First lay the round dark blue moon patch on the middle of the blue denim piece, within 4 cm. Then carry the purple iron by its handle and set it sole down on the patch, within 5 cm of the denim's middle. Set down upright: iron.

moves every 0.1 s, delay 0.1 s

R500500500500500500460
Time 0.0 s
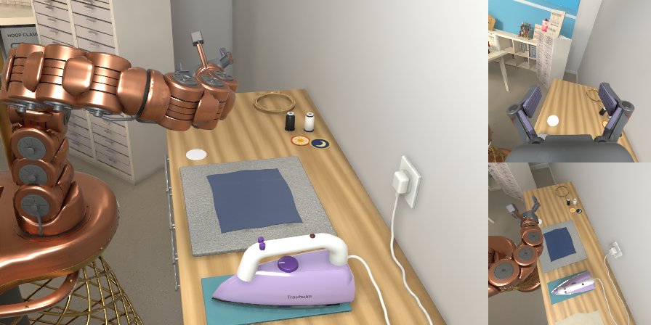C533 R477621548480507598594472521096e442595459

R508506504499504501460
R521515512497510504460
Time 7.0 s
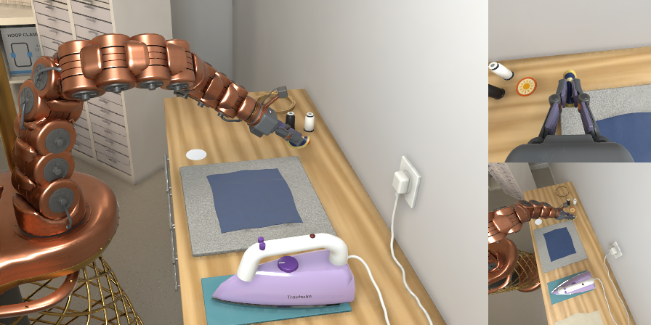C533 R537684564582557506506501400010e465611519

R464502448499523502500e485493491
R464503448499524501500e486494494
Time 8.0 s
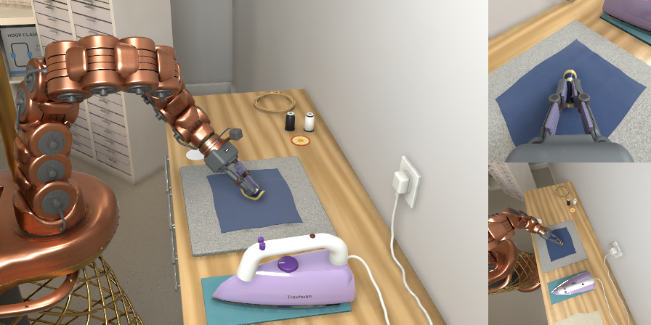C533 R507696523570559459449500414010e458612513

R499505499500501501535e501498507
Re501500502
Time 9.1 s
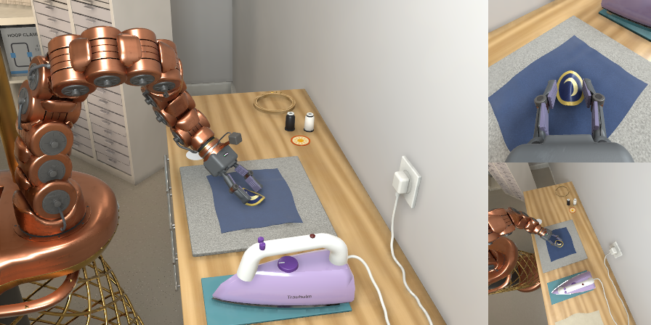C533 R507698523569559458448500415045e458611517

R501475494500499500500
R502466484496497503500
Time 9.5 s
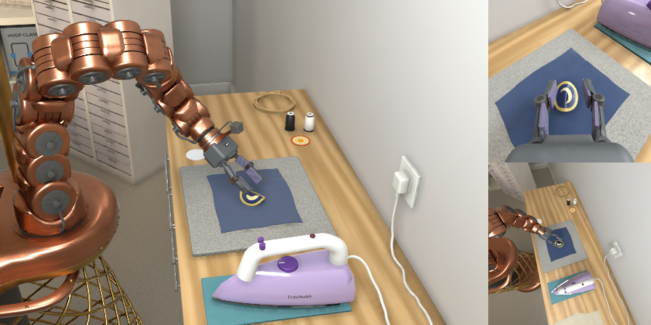C533 R508687518568560457451495413045e453604512

R505472453484490514500e477467479
R505476447483490514500e480472481
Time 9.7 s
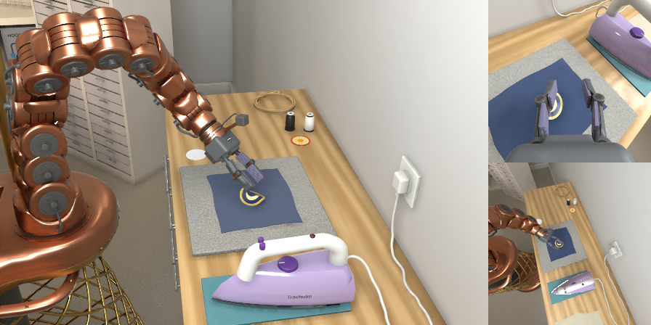C533 R508680509565561456458481411045e448596508

R505479445483489514500e483477483
R506479444483489515500
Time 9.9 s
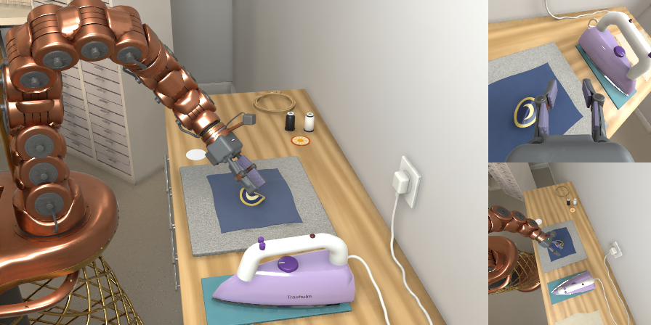C533 R509675497562562453467466412045e443590504

R506479445482490515500
R506479445482489514500
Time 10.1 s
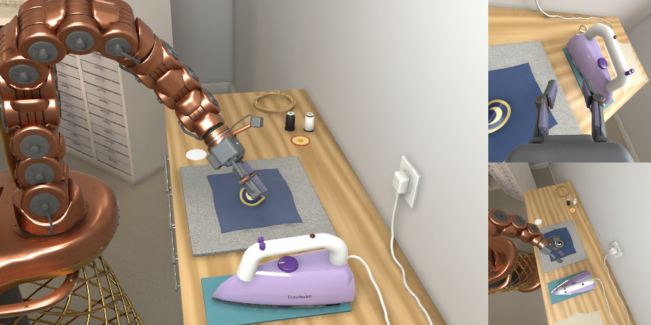C533 R511670485559563450479452415045e440585500

R506481445483489514500
R507486449484490514500
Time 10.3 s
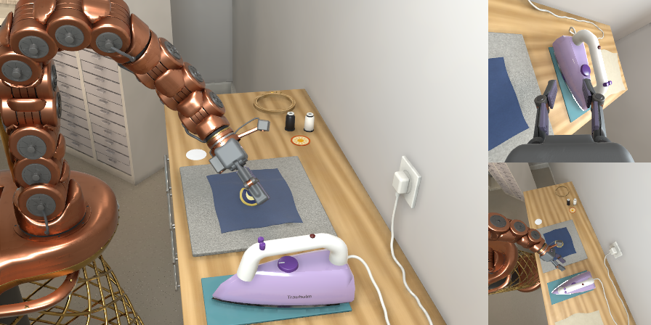C533 R512666473557562446492439421045e438582497

R510492454485491512500e507498493
R511499465490494507500
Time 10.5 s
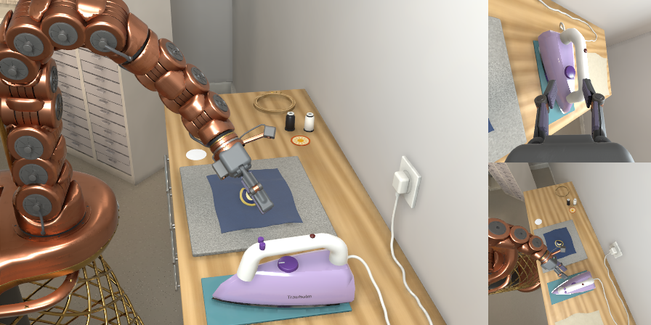C533 R514664462554562443504431428045e438581493

R510505476495497503500
R506506488
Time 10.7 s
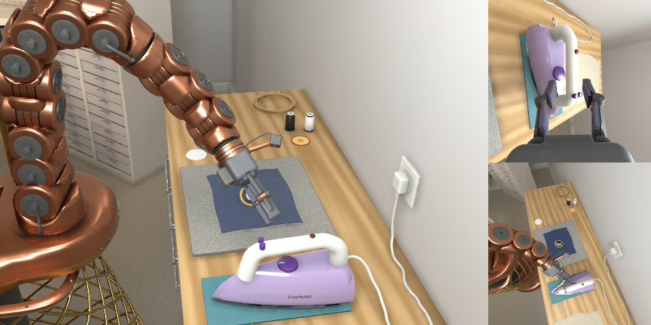C533 R516663455554561441509427433045e440581492

hold
hold
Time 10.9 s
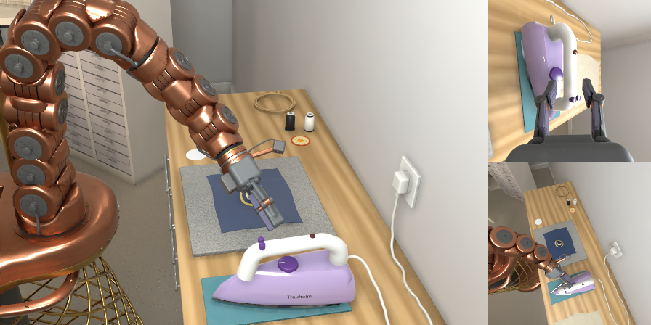C533 R517665453554561441510426433045e442582491

hold
R506506495
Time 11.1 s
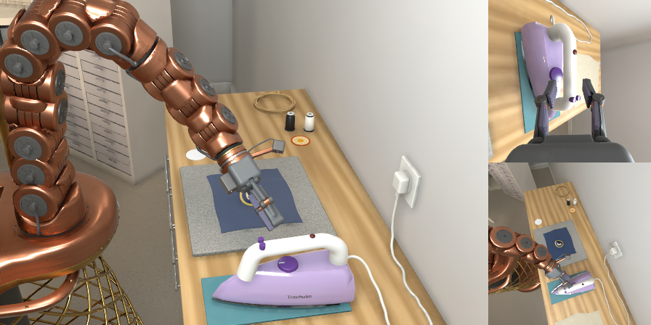C533 R517665453554560441510426433045e442582491

R512512489499501500500
R515515485
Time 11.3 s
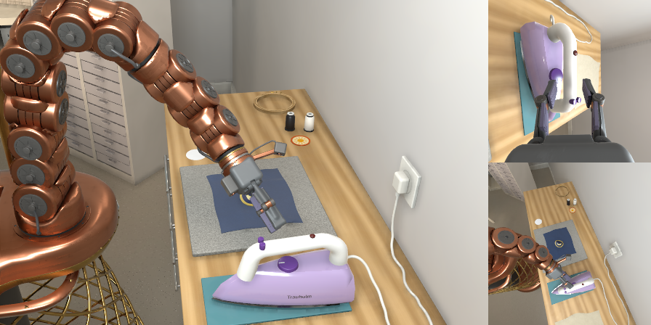C533 R519667452554561441510426433045e444583491

R514513485
R512512487500500500500
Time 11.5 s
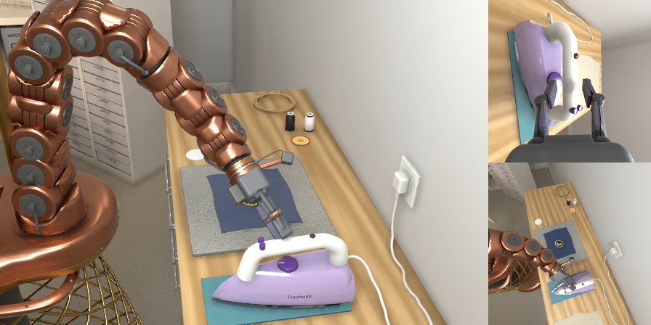C533 R522670449553560440510426434045e448585489

R508509490
R505505495
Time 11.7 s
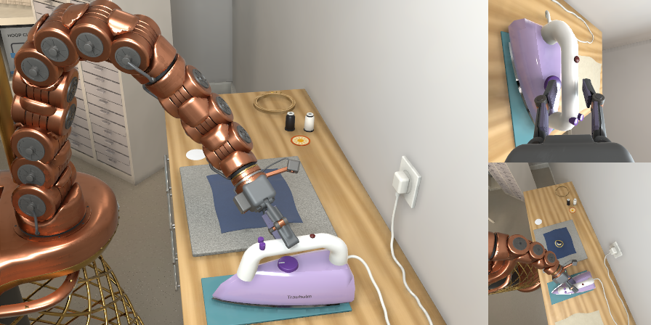C533 R524672446553560440510426434045e452588488

R503503498
R501502499
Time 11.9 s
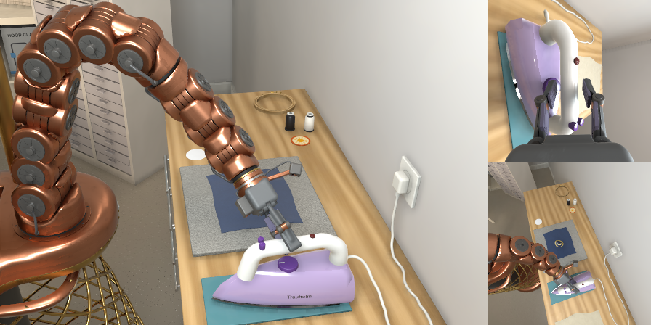C533 R525673445553560440510426434045e453589487

hold
hold
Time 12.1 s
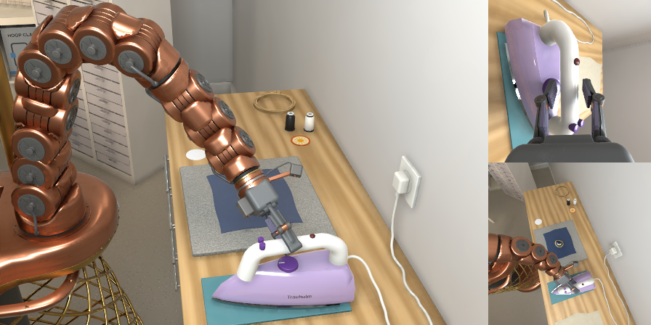C533 R525673445553560440510426434045e453589486

R500500500500500500460
R500500500500500500460
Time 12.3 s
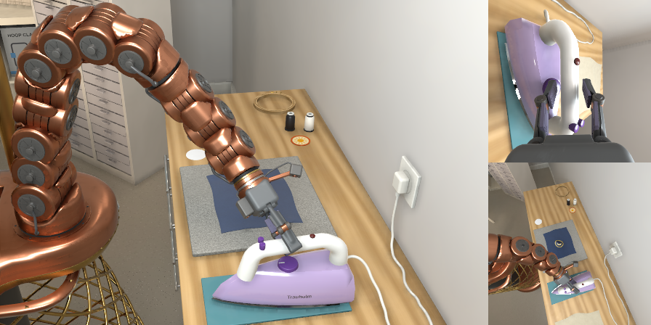C533 R525673445553560440510426434045e453589486

R500500500500500500460
R500500500500500500462
